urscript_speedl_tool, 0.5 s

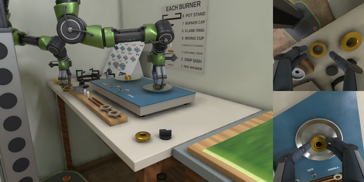R 91 223 904, 0 100 0, 22 0 -98, 38, tips 0 -28 145, 12 27 146, -12 27 146. L -413 271 1160, 0 100 0, 4 0 100, 58, tips 0 38 145, 12 -37 146, -12 -37 146. Base. Camera 1131, -1 27 96, 100 3 0

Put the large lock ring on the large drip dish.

speedl(in_tool([0.001, 0.000, 0.000, 0.00, 0.00, 0.00]), a=5) # right
rq_move(208) # right
set_thumb([0.000, 0.000, 0.000]) # right
set_index([0.000, 0.000, 0.000]) # right
set_middle([0.000, 0.000, 0.000]) # right
speedl(in_tool([-0.002, -0.002, 0.025, 0.00, 0.00, 0.00]), a=5) # left
rq_move(137) # left
set_thumb([0.000, 0.000, 0.000]) # left
set_index([0.000, 0.000, 0.000]) # left
set_middle([0.000, 0.000, 0.000]) # left
set_base([0.000, 0.000, 0.000])
